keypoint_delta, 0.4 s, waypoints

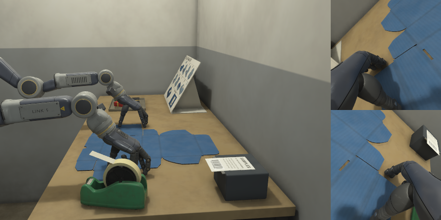R -117 406 785, -3 100 0, 100 3 8, 96, tips 15 -12 123, 24 100 126, 6 100 125, -10 40 66, -21 39 59. L -150 406 1212, -4 100 0, -100 -4 -8, 95, tips 15 9 124, 21 -102 125, 4 -101 125, -12 -103 122, -28 -100 104. Base. Camera 422, 0 27 96, 100 1 0

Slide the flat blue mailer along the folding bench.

R490503500496497498496501498t500502500i500502499m500509500r500500500l500500500 L490503499491497500500501501t500500500i500500500m500493500r500500500l500500500 B500500500
